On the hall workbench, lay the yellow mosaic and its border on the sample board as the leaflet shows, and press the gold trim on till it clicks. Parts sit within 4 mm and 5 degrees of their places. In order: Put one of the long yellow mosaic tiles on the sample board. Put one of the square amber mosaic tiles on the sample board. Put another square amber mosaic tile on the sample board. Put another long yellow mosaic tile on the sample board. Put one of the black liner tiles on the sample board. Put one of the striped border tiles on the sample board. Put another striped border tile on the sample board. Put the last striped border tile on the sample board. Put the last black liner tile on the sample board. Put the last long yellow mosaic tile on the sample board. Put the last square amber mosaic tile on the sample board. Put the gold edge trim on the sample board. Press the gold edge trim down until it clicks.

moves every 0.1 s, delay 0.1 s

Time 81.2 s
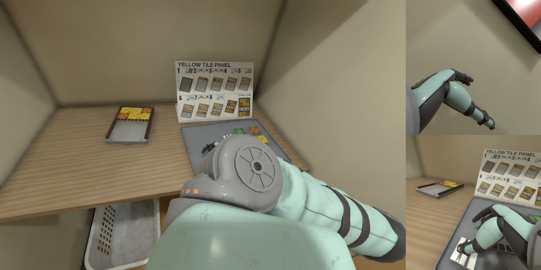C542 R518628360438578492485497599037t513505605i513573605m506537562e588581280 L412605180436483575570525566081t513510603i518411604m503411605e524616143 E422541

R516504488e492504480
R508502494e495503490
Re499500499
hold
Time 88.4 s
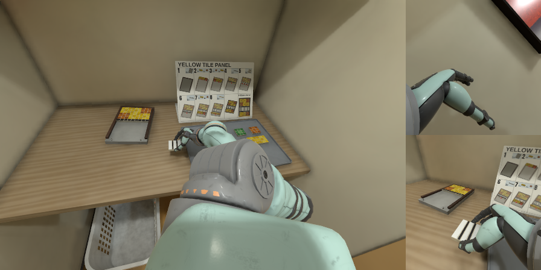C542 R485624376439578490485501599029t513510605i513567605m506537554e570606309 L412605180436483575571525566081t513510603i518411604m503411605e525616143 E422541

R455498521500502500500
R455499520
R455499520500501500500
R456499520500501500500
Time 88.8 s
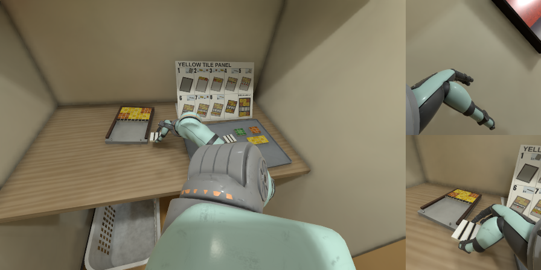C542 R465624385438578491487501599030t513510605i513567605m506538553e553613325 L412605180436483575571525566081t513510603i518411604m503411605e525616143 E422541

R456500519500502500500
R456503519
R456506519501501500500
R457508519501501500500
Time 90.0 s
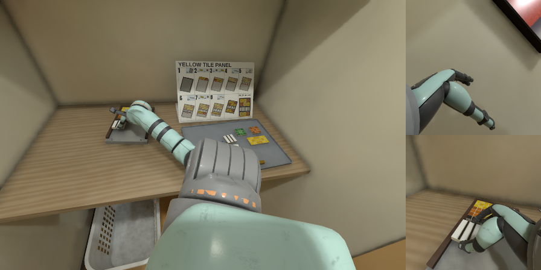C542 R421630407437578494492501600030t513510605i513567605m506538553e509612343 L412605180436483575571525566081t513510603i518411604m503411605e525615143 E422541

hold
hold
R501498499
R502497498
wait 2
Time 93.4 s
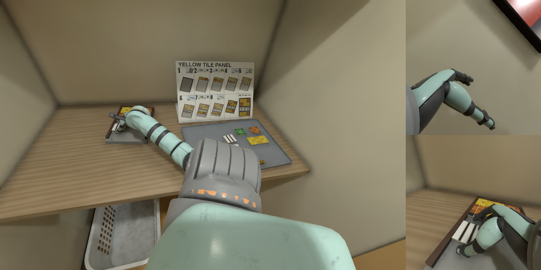C542 R419634407437578498492496600042t513502604i513578605m506536561e508614341 L412605180436483575571525566081t513510603i518411604m503411605e525615143 E422541

R500495501508500501500i500499500
R500497505
R500498508
R499498510
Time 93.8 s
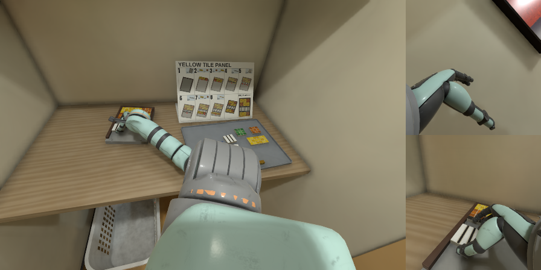C542 R419633408436577506492486599041t513502604i513576605m506536562e509615340 L412605180436483575571525566081t513510603i518411604m503411605e525616143 E422541

R499498511
R500498510t500501500
R501498506
R500498502
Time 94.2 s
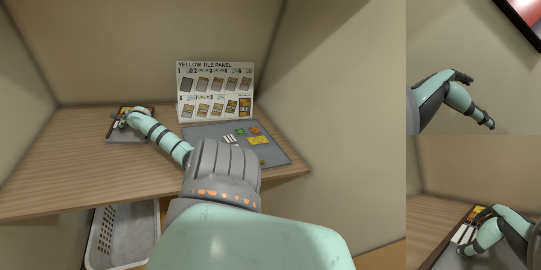C542 R419633413436577506492486599041t513502604i513576605m506536562e507612342 L412605180436483575571525566081t513510603i518411604m503411605e525616143 E422541

hold
R501497500
hold
hold
hold
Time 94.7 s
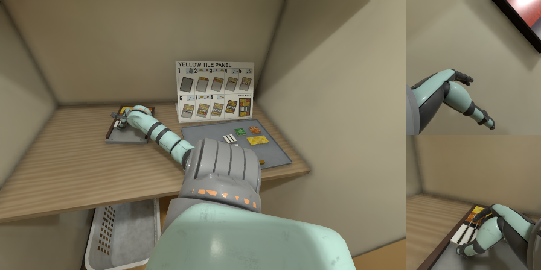C542 R419633414436577506492486599041t513502604i513576605m506536562e507612343 L412605180436483575571525566081t513510603i518411604m503411605e525616143 E422541

hold
R505488495500501500500
R513480491500504500500
R529484487499509500500
R544490485499514501500
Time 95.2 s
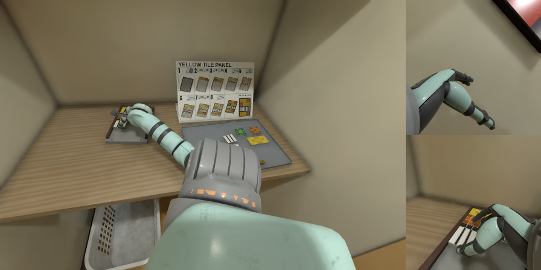C542 R423628411436577509497486599041t513503604i513576605m506536562e509613341 L412605180436483575571525566081t513510603i518411604m503411605e525616143 E422541

R552492485499517501500
R553493484499518501500e523518470
R552495484499518501500e521516470
R551495485499517501500e517514469
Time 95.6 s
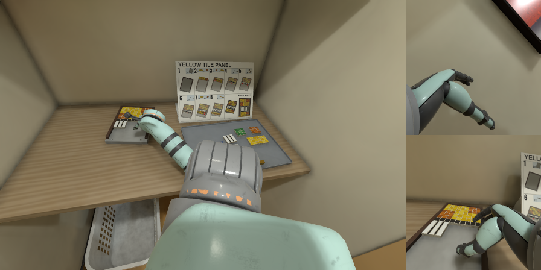C542 R442625406438576522519488597040t513503604i513576605m506536562e520621330 L412605180436483575571525566081t513510603i518411604m503411605e525616143 E422541

R551496485498517501500e514512468
R552498485498518501500e513510468
R552499485499518500500e514508469
R552499485499518500500e523502477
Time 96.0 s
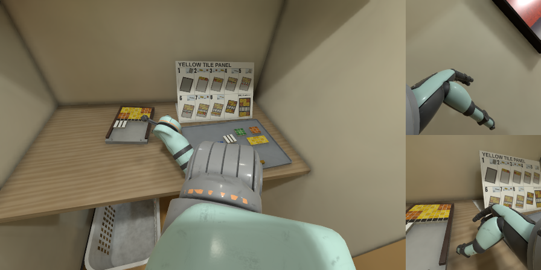C542 R468624399445575537547491588040t513503604i513576605m506536562e527627316 L412605180436483575571525566081t513510603i518411604m503411605e525615143 E422541

R551500484498518501500e534496484
R551500485498518501500e538491488
R552500485498518501500e539488488
R551500485498518501500e536487487
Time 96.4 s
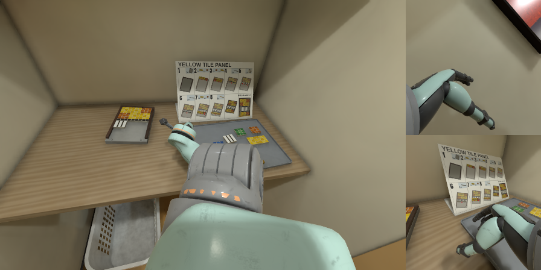C542 R491624393455575549569494572040t513503604i513576605m506536562e541626307 L412605180436483575571525566081t513510603i518411604m503411605e525616143 E422541

R550500485498518500500e525492480
R550500485499518500500e514497474
R550504486499518501500e510498470
R550507486498517501500e507498470
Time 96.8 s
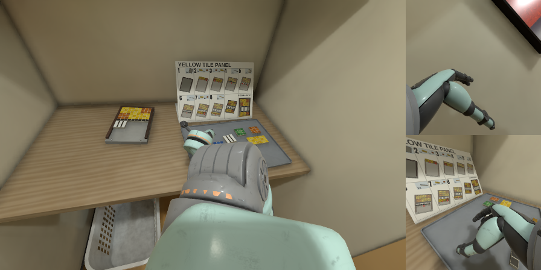C542 R514624386468575558586496552040t513503604i513576605m506536562e553621299 L412605180436483575571525566081t513510603i518411604m503411605e525615143 E422541

R550508486498517500500e506496472
R550508486498518500500e507495475
R546507487499516501500e513490482
R539507489499514501500e515489486
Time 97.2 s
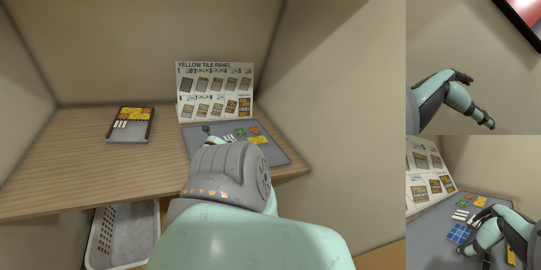C542 R534628381481576562595498531040t513503604i513576605m506536562e556620286 L412605180436483575571525566081t513510603i518411604m503411605e525616143 E422541

R529505492499511500500e513490492
R520502494499508500500e512490497
R510501497e507495499
Re502499500
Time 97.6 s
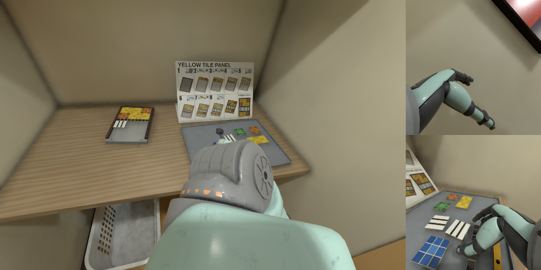C542 R549630377491576564599500514040t513503604i513576605m506536562e563615282 L412605180436483575571525566081t513510603i518411604m503411605e525616143 E422541

hold
hold
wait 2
R498499501
hold
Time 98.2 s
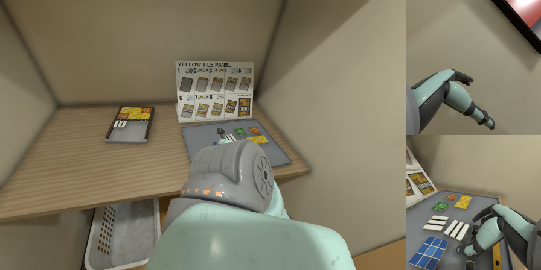C542 R549630377491577564599500514040t513503604i513576605m506536562e563614282 L412604180436483575571525566081t513510603i518411604m503411605e525616143 E422541

hold
hold
R502501507
R504503513
R505504516
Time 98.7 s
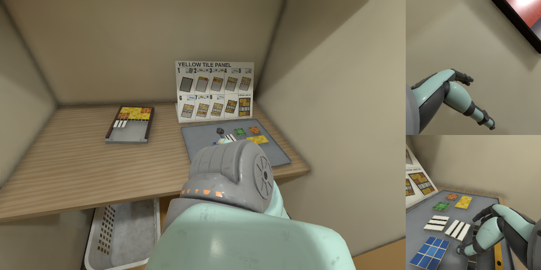C542 R549630378491577564599500514040t513503604i513576605m506536562e563614283 L412604180436483575571525566081t513510603i518411604m503411605e525616143 E422541

R505505516e504497514
R505505514e505497512
R505504512e503498510
R503505507e501499505
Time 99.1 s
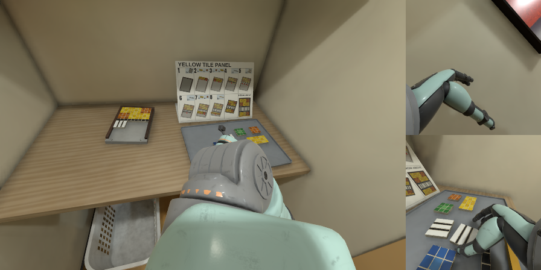C542 R552633385491577564599500514040t513503604i513576605m506536562e565614289 L412604180436483575571525566081t513510603i518411604m503411605e525615143 E422541

R500506502e500499501
hold
hold
R501499500
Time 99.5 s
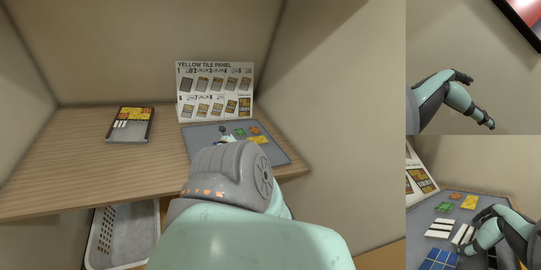C542 R553636387491577564599500514040t513503604i513576605m506536562e565613290 L412604180436483575571525566081t513510603i518411604m503411605e525616143 E422541

R503499501
R504499501
R505499500
R506498500
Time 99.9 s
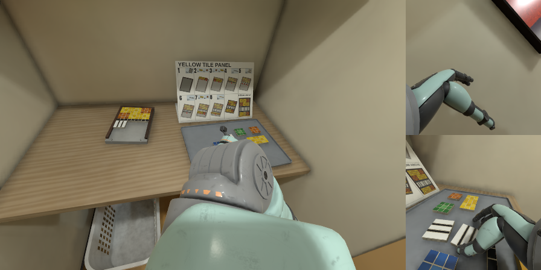C542 R554636388491577564599500514040t513503604i513576605m506536562e566613290 L412604180436483575571525566081t513510603i518411604m503411605e525616143 E422541

R505498501
R503499501
R501498500
R499494499
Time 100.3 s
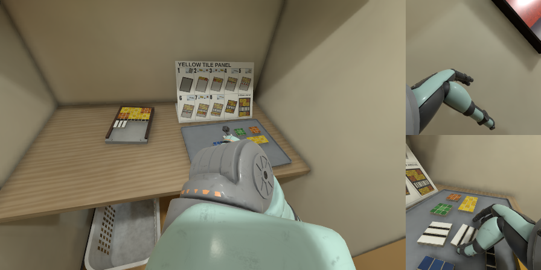C542 R556636388491577564599500514040t513503604i513576605m506536562e567612290 L412604180436483575571525566081t513510603i518411604m503411605e525616143 E422541

R498490498
R494489494
R489490489e496503495
R488491488e496503494
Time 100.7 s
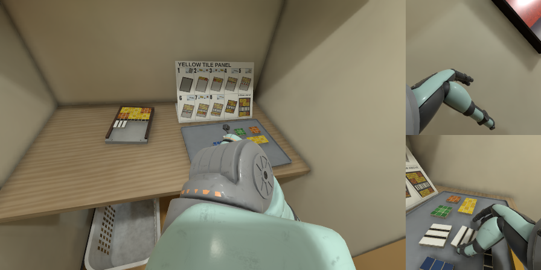C542 R556633387491577564599500514040t513503604i513576605m506536562e566612289 L412604180436483575571525566081t513510603i518411604m503411605e525616143 E422541

R489493489e495504494
R492495491e495504495
R494497494e496502497
Re498501499
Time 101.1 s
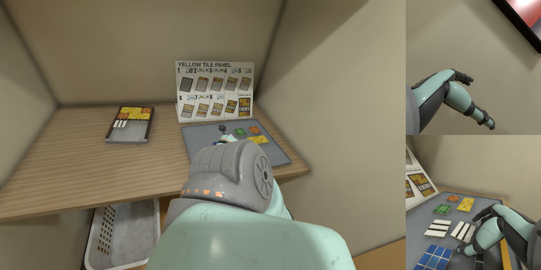C542 R551630382491576564599500514040t513503604i513576605m506536562e565614286 L412604180436483575571525566081t513510603i518411604m503411605e525616143 E422541

hold
hold
R499498500
R500499500
R505504504500501499500
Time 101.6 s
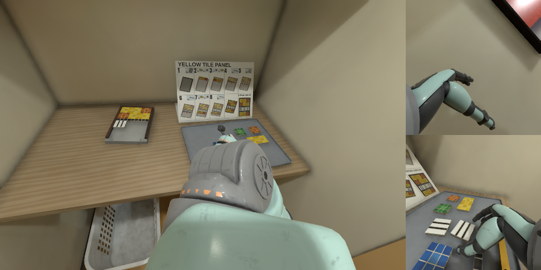C542 R550630381491577564599500514040t513503604i513576605m506536562e564614286 L412604180436483575571525566081t513510603i518411604m503411605e525616143 E422541

R509509508
R508511508
R507511506
R504510503e504496501
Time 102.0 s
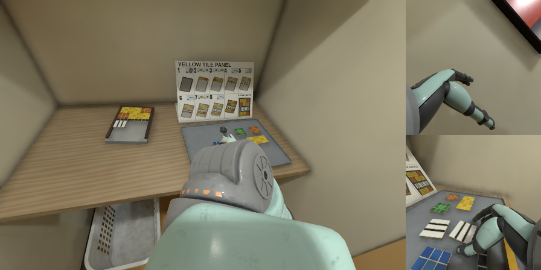C542 R553634384492577564599499513040t513503604i513576605m506536562e565613287 L412604180436483575571525566081t513510603i518411604m503411605e525615143 E422541

R500508501e502498501
R499504500
hold
hold
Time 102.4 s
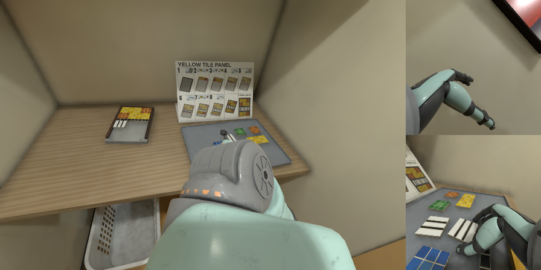C542 R554638384492577564599499513040t514503604i513576605m506536562e566613287 L412604180436483575571525566081t513510603i518411604m503411605e525616143 E422541

hold
Rt499505500i500495500
hold
Ri500495500
Rt499504500i500495500
Rt499504500i500495500
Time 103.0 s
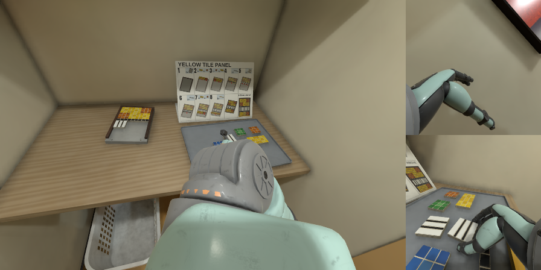C542 R554638384492577564599499513035t514507604i513572605m506536562e566613287 L412604180436483575571525566081t513510603i518411604m503411605e525616143 E422541

Rt499504500i500495500
Rt499504500i499500500
Rt499503500i500497500
Rt499508499i500491499m500500498
Rt500513499i501486498m500500497
R500495500t500513499
R499488501t500515498i501485498m500500497
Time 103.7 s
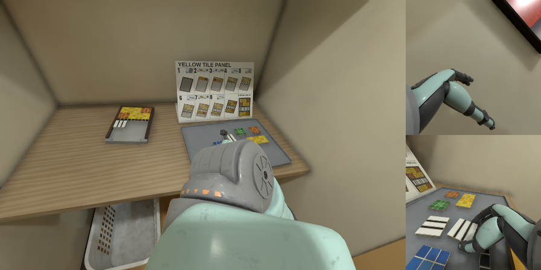C542 R554638384492577564599499513030t514510604i513567605m506536561e566613287 L412604180436483575571525566081t513510603i518411604m503411605e525616143 E422541

R489482503500496500500m500500497
R472479506500490500500e502499512
R460481508500485500500m500500497e502499517
R454485509500483500500e500500519
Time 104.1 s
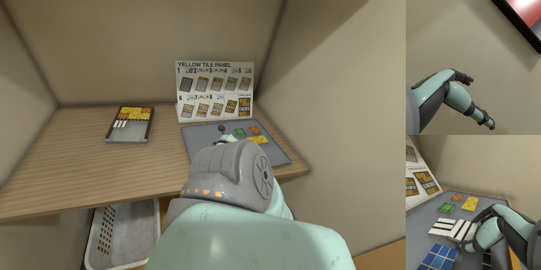C542 R551632385489577563598500518029t513510604i513567605m506536558e566613290 L412604180436483575571525566081t513510603i518411604m503411605e525615143 E422541

R453487509500482500500e498500521
R453487510500482500500m500500498e498499524
R453489510500482500500e497498526
R453491510501482500500e496498526
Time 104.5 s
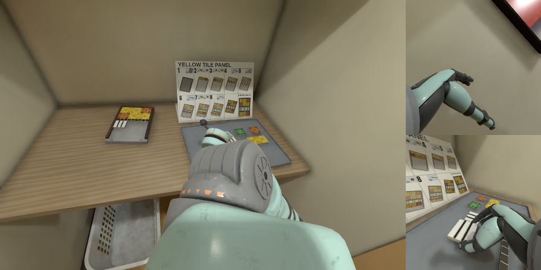C542 R527626390472577557589499545029t513510604i513567605m506536555e565613299 L412604180436483575571525566081t513510603i518411604m503411605e525616143 E422541

R453494510500482501500m500501499e495498527
R453497510500482501500e494497527
R453498510500482500500e493495528
R453498509500481500500e492494529
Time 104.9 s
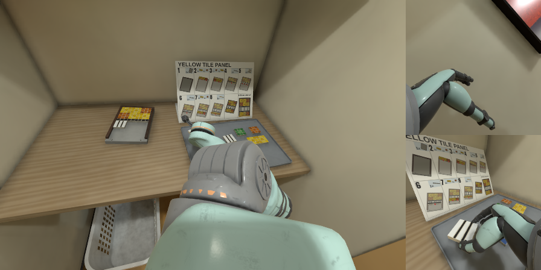C542 R506624394457577547574499568029t513510604i513567605m506537553e562612312 L412604180436483575571525566081t513510603i518411604m503411605e525616143 E422541

R453498509500481501500e490494529
R453498510500482501500e488493530
R453498510500482501500e486491530
R453499510500482501500e484490530
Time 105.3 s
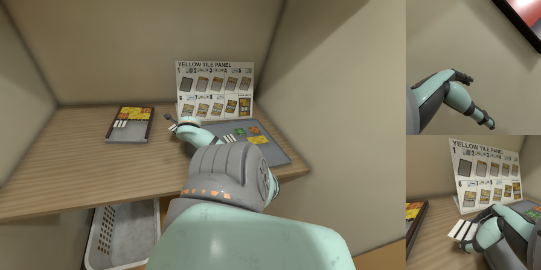C542 R487624397447577535555499584029t513510604i513567605m506537553e557610325 L412604180436483575571525566081t513510603i518411604m503411605e525615143 E422541

R453500510500482500500e482490529
R452503510500482500500e480490528
R453505511500482501500
R453507510500482501500
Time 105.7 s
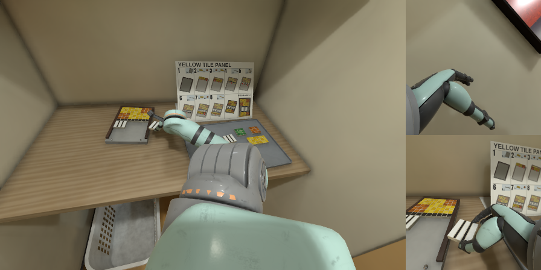C542 R463625402439577518527499596029t513510604i513567605m506537553e548606338 L412605180436483575571525566081t513510603i518411604m503411605e525616143 E422541

R455506509500483501500
R459505509500484501500
R468503507500487501500
R478501505501491501500
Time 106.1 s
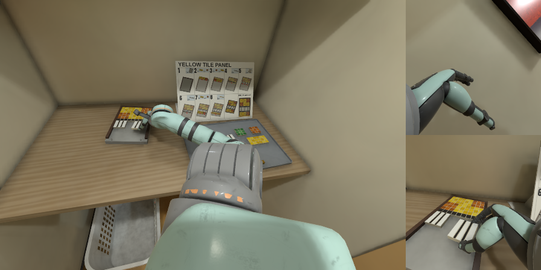C542 R443629406436577501501500600029t513510604i512567605m506537553e537602348 L412605180436483575571525566081t513510603i518411604m503411605e525616143 E422541

R487500503501495500500e490493508
R495499501
hold
hold
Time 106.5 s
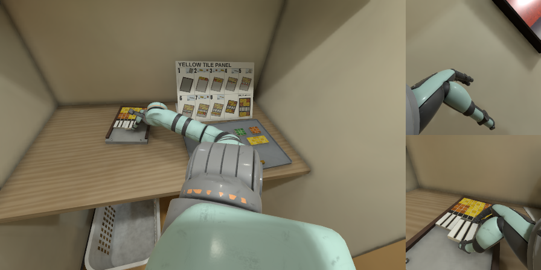C542 R436630408437577496492499600029t513510604i512567605m506537553e532599352 L412605180436483575571525566081t513510603i518411604m503411605e525616142 E422541

hold
hold
R501498498
R501498497
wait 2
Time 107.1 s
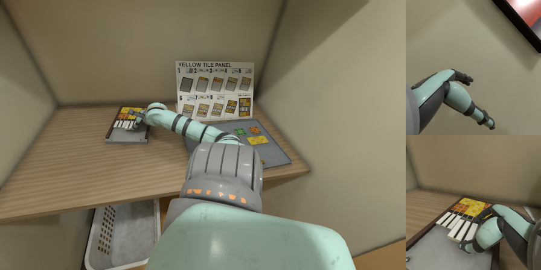C542 R436630407437577496492499600029t513510604i512567605m506537553e532599351 L412605180436483575571525566081t513510603i518411604m503411605e525616143 E422541

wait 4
R500499498499499504500
R499500498498499507500
R500501500
R500502501
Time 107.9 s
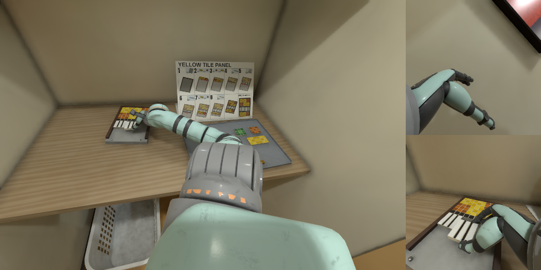C542 R436630407434575494491500600029t513510604i512567605m506537553e533600351 L412605180436483575571525566081t513510603i518411604m503411605e525616143 E422541

R499505500500500501500
R498506499
R497504498500500500500
R496501498
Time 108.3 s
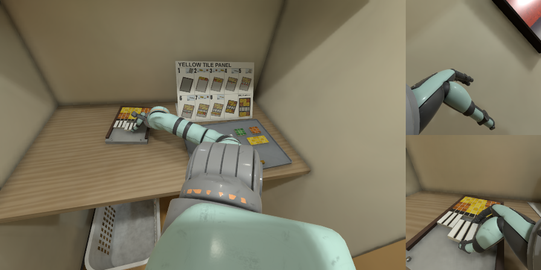C542 R435633407431572493491500600029t513510604i512567605m506537553e532601350 L412605180436483575571525566081t513510603i518411604m503411605e525616143 E422541

R496499499
R498499499
hold
hold
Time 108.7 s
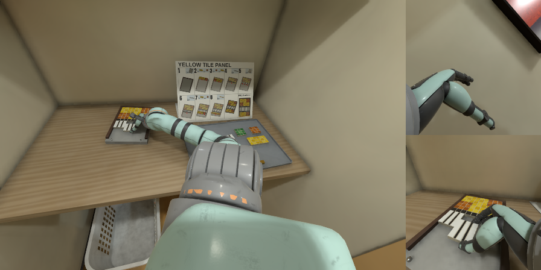C542 R434634407432573493491501600029t513510604i512567605m506537553e531602350 L412605180436483575571525566081t513510603i518411604m503411605e525616143 E422541

Rt501511499i501489499
Rt500504500i500496500
Rt500499500i500501500
Rt500499500i500501500
Rt500498500i500502500
Rt500498500i500502500
Rt500495500i500505500m500500501
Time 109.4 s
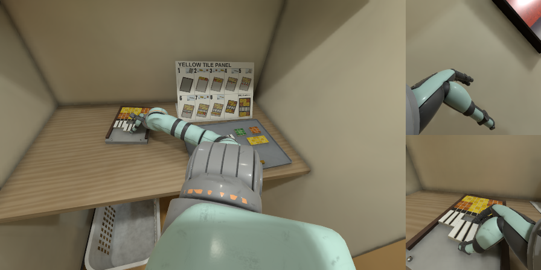C542 R434634407432573493491501600033t512508604i512569605m506537553e530602350 L412605180436483575571525566081t513510603i518411604m503411605e525616143 E422541

Ri501506500m500499505
Rm500499506
Rm500499506
Rm500500504
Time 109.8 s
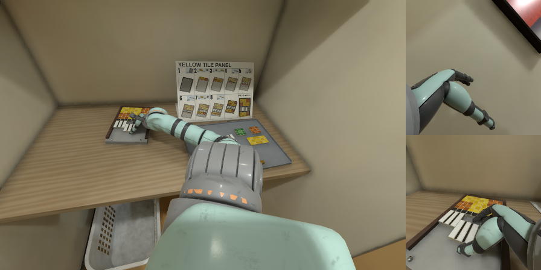C542 R434634407432573493491500600039t512504604i513575605m506536557e530602350 L412605180436483575571525566081t513510603i518411604m503411605e525616143 E422541

R500497499504500500500m500501503
R500496499508500501500
R500495498509500501500
R500496499509501501500
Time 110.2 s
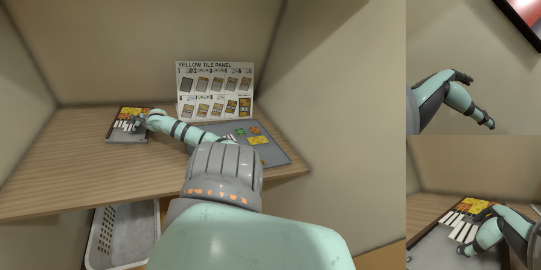C542 R434634407431572498491495599041t512503604i513576605m506537562e531604348 L412605180436483575571525566081t513510603i518411604m503411605e525616143 E422541

R499497502506501501500
R498497506
R498498509
R497499511
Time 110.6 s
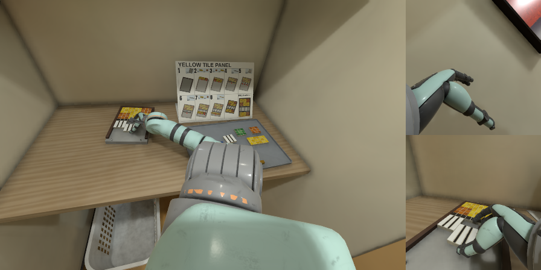C542 R433633408431572504492486599041t512503604i513576605m506537562e530606347 L412605180436483575571525566081t513510603i518411604m503411605e525616143 E422541

R497498511
R498498509
R499498504
R500498501
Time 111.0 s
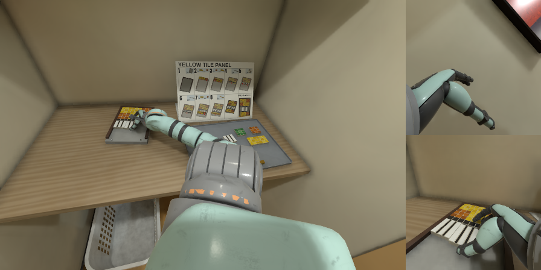C542 R432633414430572504492486599041t512503604i513576605m506537562e527604349 L412605180436483575571525566081t513510603i518411604m503411605e525616143 E422541

hold
hold
R505488496
R512480494500499499500
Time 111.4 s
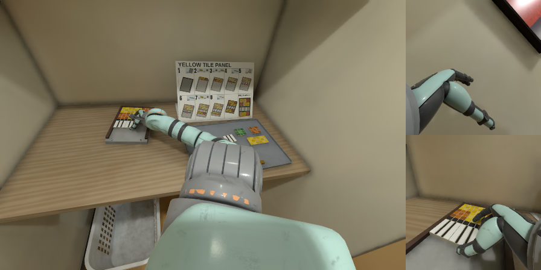C542 R432633414431572504492486599041t512503604i513576605m506537562e527604349 L412605180436483575571525566081t513510603i518411604m503411605e525616143 E422541

R527483494500497499500
R541489495499496500500e543477502
R548491496498496500500
R549492496498496499500
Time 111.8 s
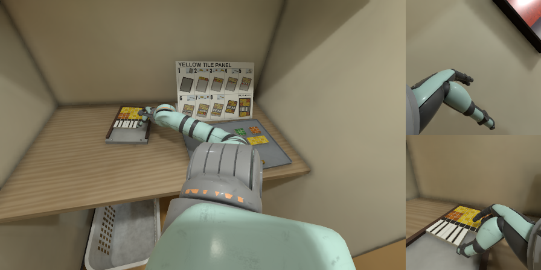C542 R443627412431573502488487598041t512503604i513576605m506537562e540598350 L412605180436483575571525566081t513510603i518411604m503411605e525616143 E422541

R549493496499496499500
R549494495499496499500
R549495496498496499500
R549496496498496499500
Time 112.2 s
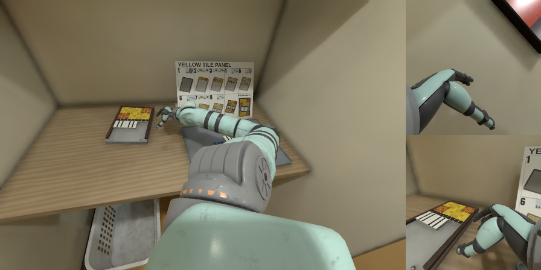C542 R465624410432574496482489598041t512503604i513576605m506537562e559583347 L412605180436483575571525566081t513510603i518411604m503411605e525616142 E422541

R549498496498496499500
R546498497499497499500
R533498498500498499500e500453504
R520499497499498500500e503482498
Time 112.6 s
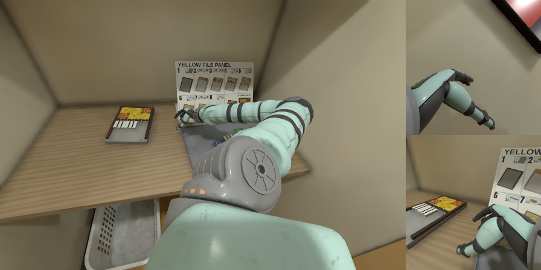C542 R487624409434575491477492597041t512503604i513576605m506537562e568558347 L412605180436483575570525566081t513510603i518411604m503411605e524616143 E422541

R515499497499498500500e508500493
R516499498499498500500e509505492
R516499498e510506490
R516499498499499499500e511507488
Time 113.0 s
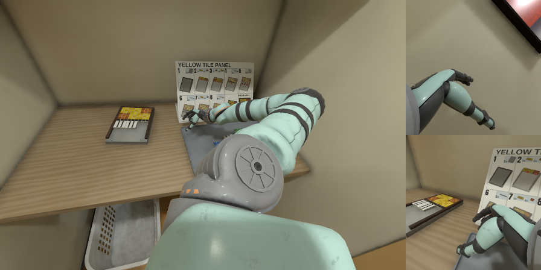C542 R495624408434574488474493596041t512503604i513576605m506537562e571554345 L412605180436483575571525566081t513510603i518411604m503411605e525616143 E422541

R527498497499498499500e516509482
R541498496499497499500e519512478
R547499495499496499500e518513477
R548500495499496499500e515512478
